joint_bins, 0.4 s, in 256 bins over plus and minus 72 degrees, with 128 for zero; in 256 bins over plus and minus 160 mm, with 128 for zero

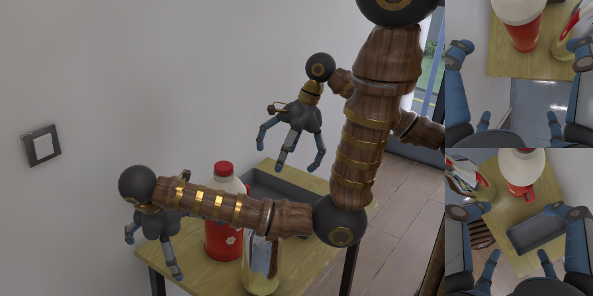R joints -26 7 -8 110 12 -103 88, 506 105 305, 7 28 -96, 65 -74 -17, 149, tips 0 -88 179, 80 0 179, 0 80 179, -80 0 179. L joints 37 -1 16 103 31 -106 22, 442 497 222, 34 -37 -86, -41 -88 22, 195, tips 0 124 169, 120 0 171, 0 -120 171, -120 0 171. Torso joints 611. Base. Camera -392 788 981, 77 -40 -50, -47 -88 -1

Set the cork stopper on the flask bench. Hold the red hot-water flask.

115 152 121 104 122 119 148 154 128 137 128 117 128 128 128 117 128 139 128 128 130 131 130 109 150 127 128 255 128 133 127 140 128 125 128 116 125 116 128 125 128 128 128 128
